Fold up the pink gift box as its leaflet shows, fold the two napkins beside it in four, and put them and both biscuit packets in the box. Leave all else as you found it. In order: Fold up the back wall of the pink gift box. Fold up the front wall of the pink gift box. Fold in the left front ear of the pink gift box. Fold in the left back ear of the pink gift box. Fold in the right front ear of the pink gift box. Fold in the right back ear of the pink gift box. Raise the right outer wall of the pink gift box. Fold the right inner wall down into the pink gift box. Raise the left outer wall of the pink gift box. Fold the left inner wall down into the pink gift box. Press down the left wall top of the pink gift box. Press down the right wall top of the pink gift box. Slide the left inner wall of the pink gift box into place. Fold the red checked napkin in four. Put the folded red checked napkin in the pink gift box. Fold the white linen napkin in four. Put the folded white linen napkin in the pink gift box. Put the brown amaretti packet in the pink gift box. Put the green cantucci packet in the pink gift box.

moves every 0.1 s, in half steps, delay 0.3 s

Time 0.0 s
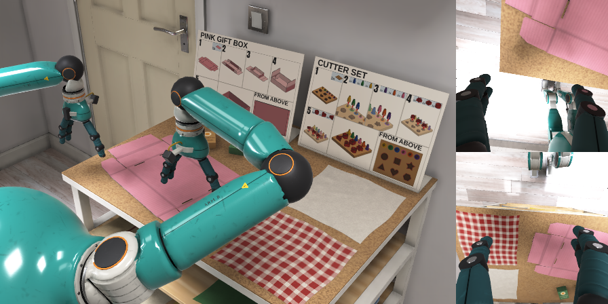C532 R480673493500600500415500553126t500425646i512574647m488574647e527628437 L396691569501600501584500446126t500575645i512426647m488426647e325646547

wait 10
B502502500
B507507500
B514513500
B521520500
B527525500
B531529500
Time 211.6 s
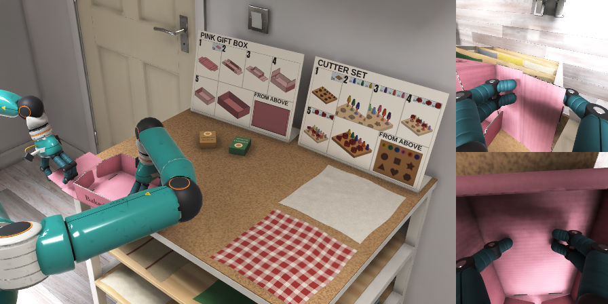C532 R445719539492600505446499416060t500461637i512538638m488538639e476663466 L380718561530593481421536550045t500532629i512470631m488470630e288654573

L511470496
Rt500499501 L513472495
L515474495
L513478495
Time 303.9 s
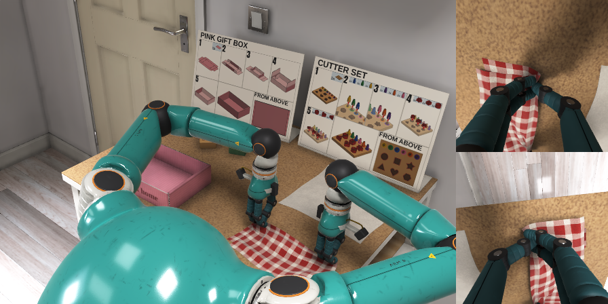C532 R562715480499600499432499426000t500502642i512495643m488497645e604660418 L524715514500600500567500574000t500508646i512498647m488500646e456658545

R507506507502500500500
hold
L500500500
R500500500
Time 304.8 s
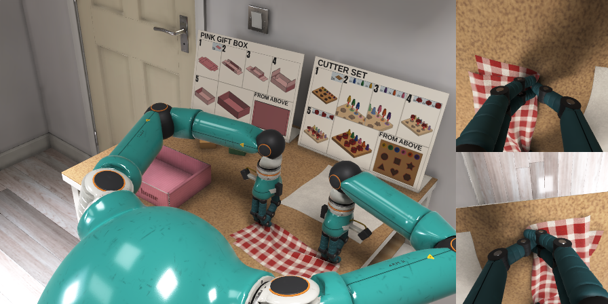C532 R565717483499600500432500426000t500502642i512495643m488497645e603662419 L527717517500600500567500574000t500508646i512498647m488500646e457660545

R500494500t500475506i500519504m500518503 L502494502i500483501m500482501
Rt500485503i500515502m500513502 L502494502t500506500i500492500m500492500
Ri500508501 L502498502i500498500m500498500
L502500502
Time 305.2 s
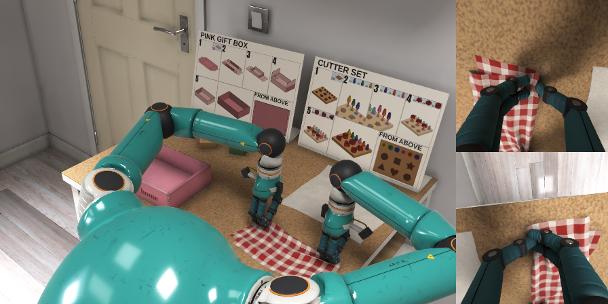C532 R565717483499600500432500426000t500492642i512507644m488509645e603661418 L527716517500600500567500574015t500517645i512485646m488486646e457659545

Rm500501500 L503500504
hold
hold
hold
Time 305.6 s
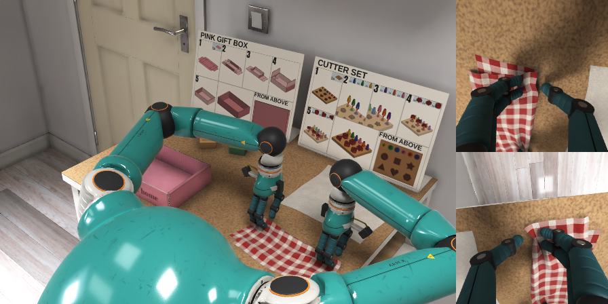C532 R565716483499600500432500426028t500477645i512521646m488522647e603661419 L527716518500600500567500574029t500523645i512477646m488478646e457659544

R495496495 L497498496
R488494490 L496496493
R485492487e500488498 L494494491
R482492483 L492494489
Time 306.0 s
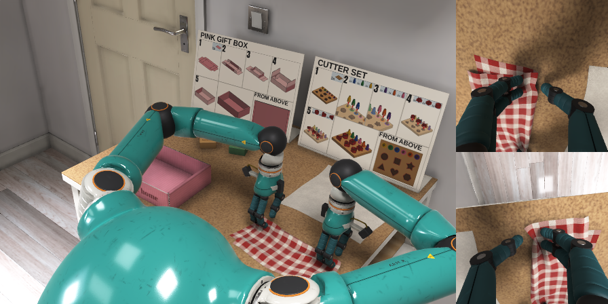C532 R565716483499600500432500426028t500477645i512522646m488522647e603661419 L527716518500600500567500574029t500523645i512478646m488478646e457659544

R478494480 L491494487
R473498479 L491496485
R473500477 L491500485
R473502477 L491504485
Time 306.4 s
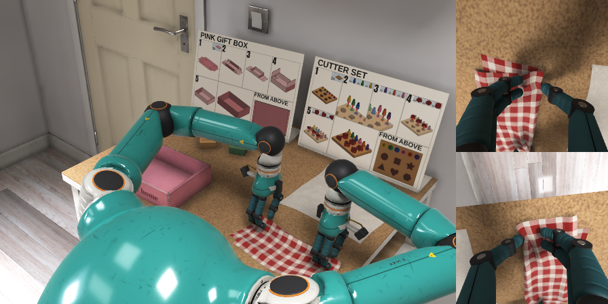C532 R561715479500600500433500426028t500477645i512522646m488522647e604659418 L526714516500600500567500574029t500523645i512478646m488478646e457658544

R478506480 L491508487
R480508482 L491508487
R483508485 L494508491
R487506488 L496508493
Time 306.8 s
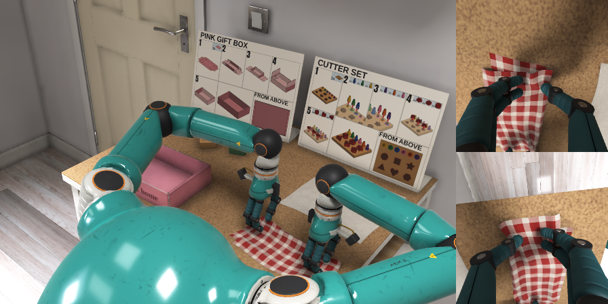C532 R555715474500600500433500426028t500477645i512522646m488522647e604659417 L524715513500600500567500574029t500523645i512478646m488478646e456658545

R493504493
hold
hold
hold
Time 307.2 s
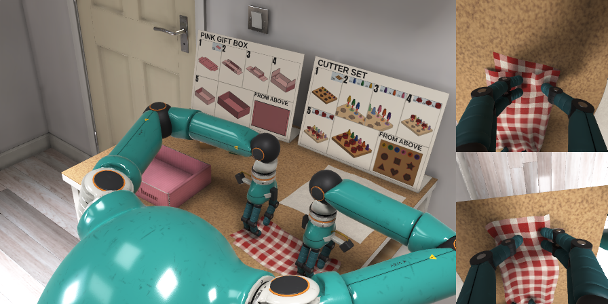C532 R552716471500600500433500426028t500477645i512522646m488522647e604660417 L523716511500600500567500574029t500523645i512478646m488478646e456659545

R500502500 L500502500
R500506500 L500506500
R500508500 L500508500
R500506500 L498506500
R500506500 L498506500
R500506500
